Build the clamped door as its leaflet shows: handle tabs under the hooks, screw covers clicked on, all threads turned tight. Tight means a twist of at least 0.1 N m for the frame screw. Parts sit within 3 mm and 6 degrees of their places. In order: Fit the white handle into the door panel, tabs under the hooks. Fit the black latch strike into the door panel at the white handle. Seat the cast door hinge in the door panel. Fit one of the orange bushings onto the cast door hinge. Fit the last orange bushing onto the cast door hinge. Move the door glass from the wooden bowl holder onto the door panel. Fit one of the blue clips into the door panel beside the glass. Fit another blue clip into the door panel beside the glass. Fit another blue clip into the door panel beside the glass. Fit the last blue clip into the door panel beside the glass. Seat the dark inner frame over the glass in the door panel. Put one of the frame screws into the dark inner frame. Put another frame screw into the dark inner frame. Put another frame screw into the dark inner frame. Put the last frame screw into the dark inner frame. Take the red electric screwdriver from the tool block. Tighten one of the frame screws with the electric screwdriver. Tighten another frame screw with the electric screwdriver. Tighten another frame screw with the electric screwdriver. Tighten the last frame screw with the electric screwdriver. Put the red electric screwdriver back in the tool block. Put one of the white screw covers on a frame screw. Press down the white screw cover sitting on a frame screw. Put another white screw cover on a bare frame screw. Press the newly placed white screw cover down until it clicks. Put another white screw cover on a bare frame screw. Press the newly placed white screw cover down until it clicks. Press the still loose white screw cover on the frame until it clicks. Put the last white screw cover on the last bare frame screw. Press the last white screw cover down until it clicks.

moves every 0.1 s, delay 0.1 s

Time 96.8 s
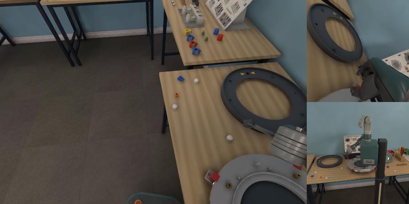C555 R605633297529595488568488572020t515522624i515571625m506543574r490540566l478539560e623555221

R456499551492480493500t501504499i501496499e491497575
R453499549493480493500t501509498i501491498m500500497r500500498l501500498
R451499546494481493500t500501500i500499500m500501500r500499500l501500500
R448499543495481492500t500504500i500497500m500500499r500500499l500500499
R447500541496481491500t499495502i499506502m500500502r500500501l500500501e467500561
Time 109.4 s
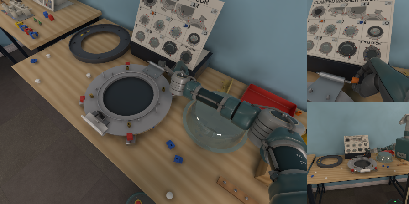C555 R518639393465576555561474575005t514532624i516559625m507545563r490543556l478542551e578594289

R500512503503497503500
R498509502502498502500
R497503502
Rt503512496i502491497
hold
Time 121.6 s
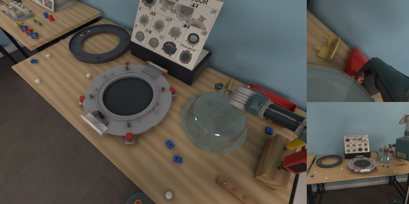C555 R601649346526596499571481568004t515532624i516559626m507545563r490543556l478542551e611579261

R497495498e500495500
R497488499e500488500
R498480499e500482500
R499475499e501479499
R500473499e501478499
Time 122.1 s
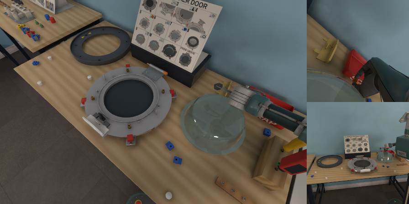C555 R601649346527596499571481568005t516532624i516559626m507545563r490543556l478542551e612580261

R500474499e501478499
R500478499e500479500
R499480499e500480500
R499481499e500481500
R499481499e500481500
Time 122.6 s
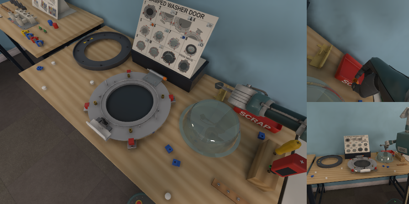C555 R601647346527596499571481568005t516532624i516559626m507545563r490543556l478542551e612578261

R499479499e500480500
R499478499e500480500
R498479499e500481500
R498480499e500481500
R499481500e499481500
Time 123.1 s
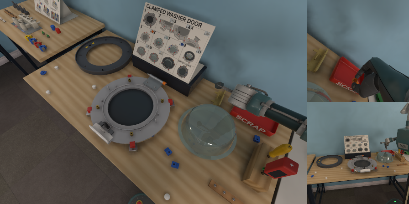C555 R601647346527596499571481568005t516532624i516559626m507545563r490543556l478542551e612579261

R499478500e500479500
R499479499e500480500
R499480498e500480500
R499484499e499481500
R499489499e499486501
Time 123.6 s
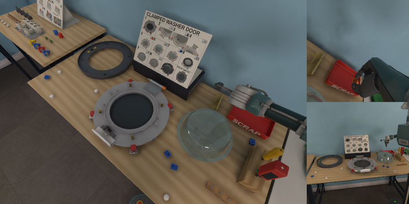C555 R601648346527596499571481568005t516532624i516559626m507545563r490543556l478542551e612579261

hold
hold
hold
Rt500510497 B501502499
B503508498
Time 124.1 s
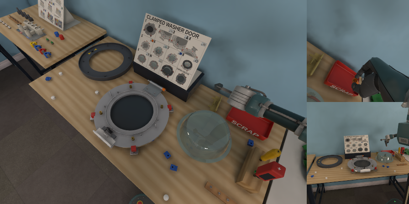C555 R601649346526596499571481568005t516532624i516559626m507545563r490543556l478542551e611578261

B506515496
B508522494
B511529493
B513536491
B516542489
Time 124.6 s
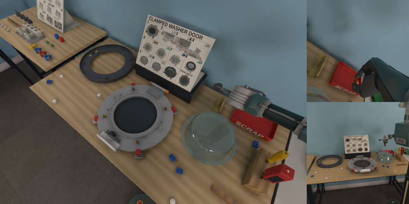C555 R600649346526596499571481568005t515532624i516559626m507545563r490543556l478542551e612578261

B518547487
B520552486
B522556485
B524560484
B525564483
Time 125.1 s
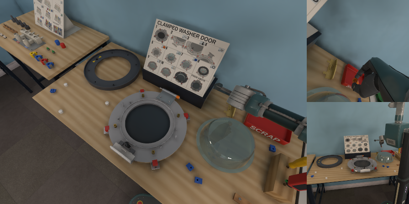C555 R601649346527596499571481568005t515532624i516559626m507545563r490543556l478542551e614578260

B525567482
B526568481
B527569481
B528570481
B527570481
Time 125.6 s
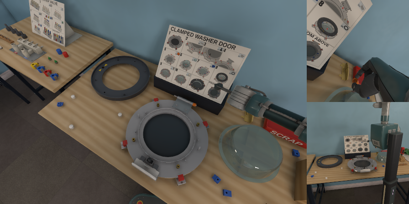C555 R601649346527596499571481568005t515532624i516559626m507545563r490543556l478542551e615578260

B527569482
B526567482
B525564483
B524561483
B522557485
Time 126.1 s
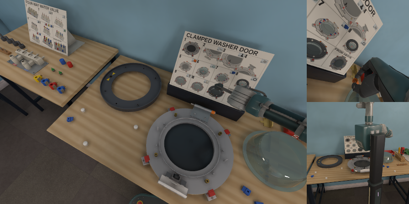C555 R602649346527596499571481568005t515532624i516559626m507545563r490543556l478542551e615578260

R499499499 B521553485
B518548487
B516543488
B514537491
B512530492
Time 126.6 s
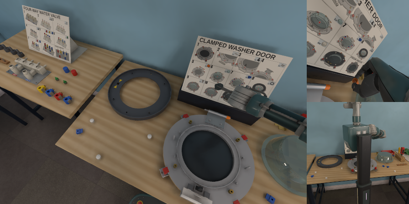C555 R602649346527596499571481568005t515532624i516559626m507545563r490543556l478542551e614578260

B509524494
B506517495
B503510497
hold
hold
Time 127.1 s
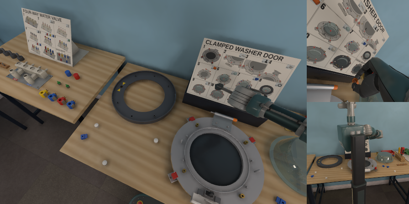C555 R602649346527596499571481568005t515532624i516559626m507545563r490543556l478542551e613578260

hold
hold
hold
Rt502510497
hold
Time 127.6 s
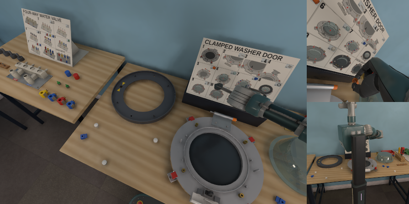C555 R601649346527596499571481568005t515532624i516559626m507545563r490543556l478542551e611578261

hold
R492503500498499498500
R483507503496497494500
R469514506493493489500
R457521509491491485500
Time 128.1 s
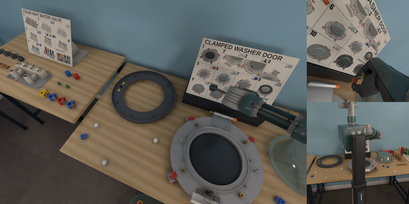C555 R597651347532595496568480571005t516532624i516559626m507545563r490543556l478542551e609580264

R446527511489489480500e458525542
R442530512488487477500e447526545
R448529515490488479500e445524539
R459527517493491483500
R477521518496494488500
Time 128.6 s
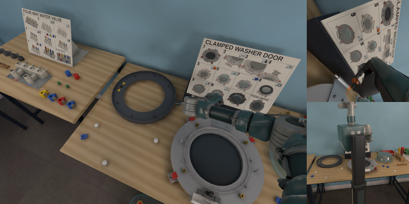C555 R573665353564576490544475586005t516532624i516559626m507545563r490543556l478542551e588592283

R490515518497496493500
R499508514
R501505509
R501502504
hold
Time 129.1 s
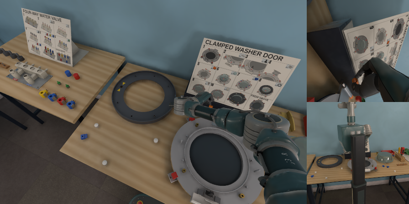C555 R569671360571570490537475589005t516532624i516559626m507545563r490543556l478542551e574597289

R499499499501499500500
R499499499
hold
hold
R499503500
R499507500500499500500
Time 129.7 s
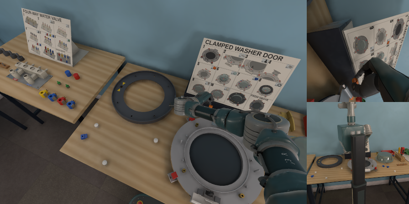C555 R569671361571570492537474589005t516532624i516559626m507545563r490543556l478542551e574598289

R498512500500497500500
R499516500500496500500
R499518500500496500500
R500517500500496500500
R500515500500496500500
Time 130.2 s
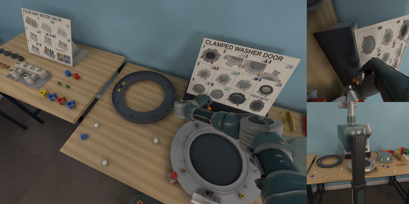C555 R569678361571570494533474591005t516532624i516559626m507545563r490543556l478542551e571601288

R501511499500497500500
R502506498
R502502498
R502500498
hold
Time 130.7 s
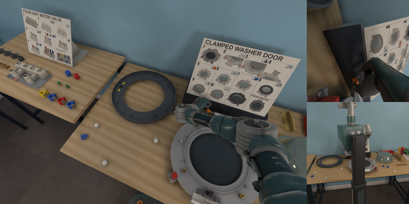C555 R570684361571570497529474592005t516532624i516559626m507545563r490543556l478542551e570603287

R499499499
hold
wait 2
R500499499
R502499498
R504499497
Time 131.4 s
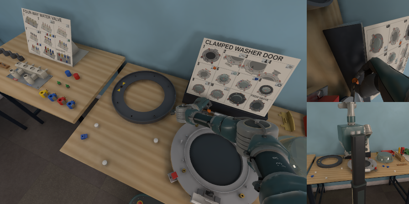C555 R571684361571570497529474592005t516532624i516559626m507545563r490543556l478542551e570603287

R505499496
R505499496
R505499497
R505499497
R505499497
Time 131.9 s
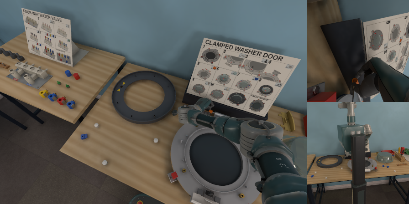C555 R573684360571570497529474592005t516532624i516559626m507545563r490543556l478542551e572603286

R505500497
R505500497
R504499497
hold
hold
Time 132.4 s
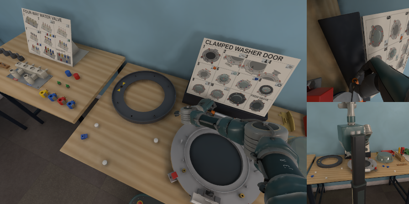C555 R576684359571570497529474592005t516532624i516559626m507545563r490543556l478542551e575602285

hold
Rt500507498i502491497
R499500499t500502499i501497499
Rt500499500i500501500
R498500498t500499500i499502500
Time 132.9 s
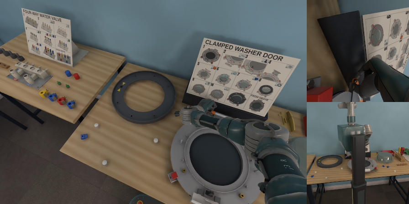C555 R576684359571570497529474592006t516531624i516559626m507545563r490543556l478542551e575602285

Rt500498500i499502500
R499500497t500498500i499502500
R499499497t500495500i499507500m500500502r500499501l500499501
Rt500497500m500500504r500499502
Ri500505499m500499504r500498506l501498505
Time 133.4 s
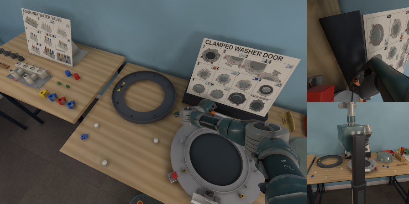C555 R576684358571570497529474592011t516528624i515563626m507545563r490543556l478542551e575602285

Rt499500500m499499507r500499504l501499503
Ri501500500r500498507l501499506
Rm499501504r500499505
Ri500499500m500500502r500499505l500499504
Rm500500502r500500502l500500502
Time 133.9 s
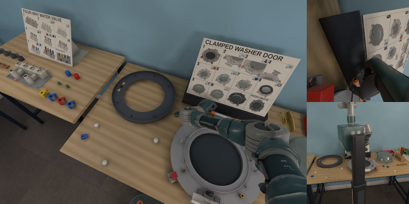C555 R576684358571570497529474592015t515526624i516568626m506544571r490540564l479540557e575602285

R497498499m500500502l500500501
R495496499m500500502
R492491498500499501500
R489486495499499501500
R490481488497497503500
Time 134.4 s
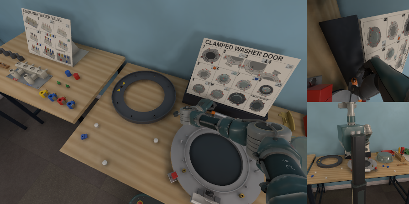C555 R574681358571571498528475593014t515526624i515567625m506543574r490540566l478539559e576602285

R493478477494493506500
R500479464489489510500e549474479
R507483452485486513500e556468469
R509489446483485514500e553468463
R509494448483485513500e543471463
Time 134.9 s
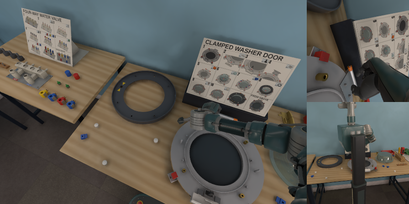C555 R573672341559580497513494599014t515526624i515567625m506543574r490540566l478539559e595591276

R506498458485488510500
R504500472489492506500
R501501484493495503500
R500500493
hold
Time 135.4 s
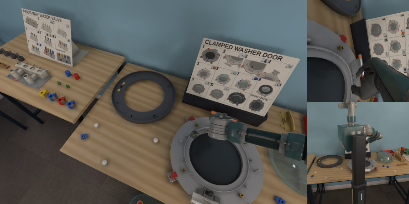C555 R575671326550586490496514599014t515526624i515567625m506543574r490540566l478539559e609581264

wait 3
Rt500499501i500502501m500500501
Rt500491502i500510502m499500509
Rt500478502i501523502m498513534
Rt500469499i504531499m498541547
Rt500470497i507526497m499555540
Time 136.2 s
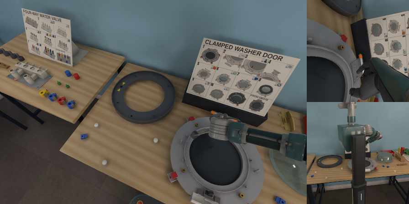C555 R576671326550586489496514599038t515512627i516584628m505547596r490540566l478539559e609581263

Ri506516497m502546518
R499499499i505507498m502528503
Rm502513499
hold
Rm500503500
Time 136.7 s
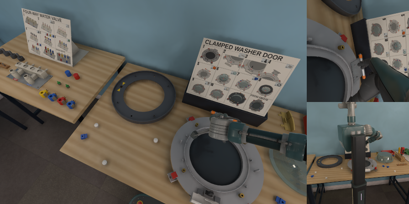C555 R576671326550586489496515599096t515488623i524605624m506605625r490540566l478539559e609581263

B499498502
B495494508
B490489516
B484483525
B480477532
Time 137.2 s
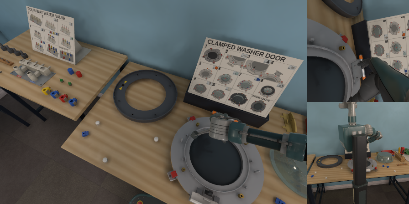C555 R576671325550586489496515599096t515488623i524606624m506607625r490540566l478539559e610581262

B475472540
B471467546
B468463553
B465458559
B462454564
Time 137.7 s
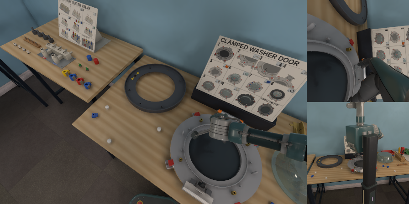C555 R576671325550586489496514599096t515488623i524606624m506607625r490540566l478539559e609581262

B459451568
B458448571
B457446574
B456445576
B455445578
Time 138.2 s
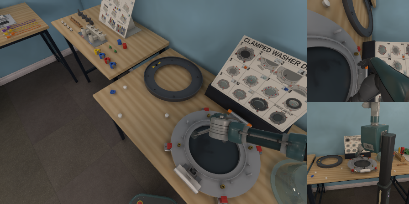C555 R576671326550586489496514599096t515488623i524606624m506607625r490540566l478539559e609581263

B454444578
B455444577
B456446574
B458448572
B459451569
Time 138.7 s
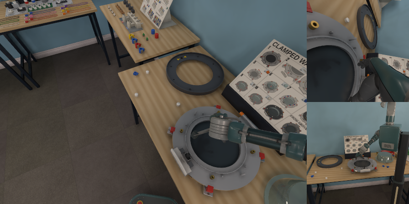C555 R576671326550586489496514599096t515488623i524606624m506607625r490540566l478539559e608581263

B462454565
B464458559
B468462554
B471466548
B475471541
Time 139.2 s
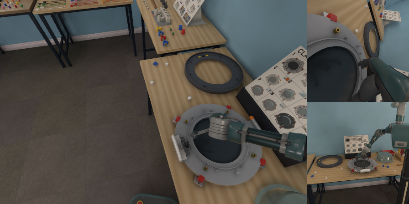C555 R575671326550586489496514599096t515488623i524606624m506607625r490540566l478539559e608581264

B479477533
B484483525
B489488518
B494494510
hold
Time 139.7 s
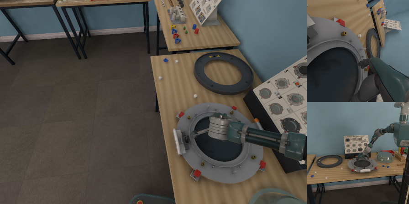C555 R575671326550586489496514599096t515488623i524606624m506607625r490540566l478539559e609581264

hold
hold
hold
hold
hold
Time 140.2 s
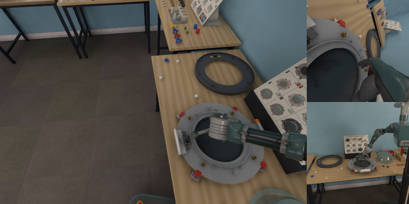C555 R576671326550586489496514599096t515488623i524606624m506607625r490540566l478539559e610581263

hold
hold
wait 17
R500497493498498501500t500510501i500490501m500494500
R501495485495496501500t500516501i500485501m500489500
R504492472490492502500t500515501i500485501m500488500
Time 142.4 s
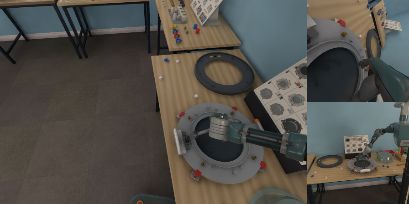C555 R576671325550586489495516599096t515490623i524603625m506606625r490540566l478539559e610581262

R505489461485489503500t500506500i500495500m500488500
R507486451480486504500t500504500i500496500m500495500
R508485444477485503500i500498500m500495500
R508485441476484502500t500506500m501500500e514475471
R507487440476483500500t500509500i500497500m500497500r500501498l501500498e510479475
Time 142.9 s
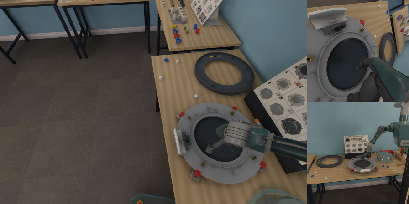C555 R579665304550583476474541587070t515505624i524589625m506591625r490540566l478539559e618571250

R506490440476483497500t500499500i499500500r500500501l501500500
R506495440476483495500t500497500i500501500r500500501
R506503442477484493500i500501500
R507512443479484491500
R506523446481485490500
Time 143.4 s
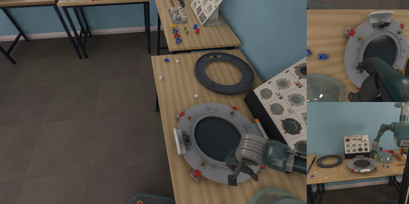C555 R585661273565566462456573553067t515506624i524588625m506588625r490540566l479539559e621565241

R506531450483486489500e492522518
R505534457486488490500
R504532464489489491500
R503525473492492494500
R501516483495495496500e494518499
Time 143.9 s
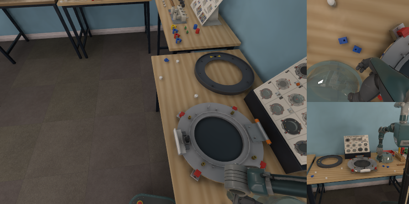C555 R589675249584542465462591519067t515506624i524588625m506588625r490540566l479539559e617577248

R500507491
hold
R499499500500500500500
hold
R499500500
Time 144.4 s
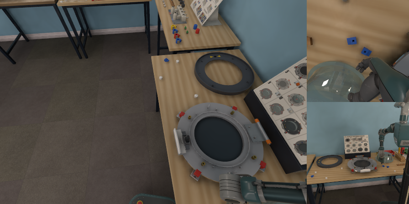C555 R590679244587538467465593513067t515506624i524588625m506588625r490540566l479539559e615582248

R498504499501500501500
R498509498
R498513498501500502500
R498513498
R498508498500500502500
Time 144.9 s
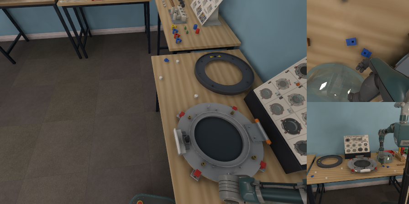C555 R589683244586539467463592514067t515506624i524588625m506588625r490540566l479539559e614583249

R498503498
hold
hold
hold
R499502500
R499504499
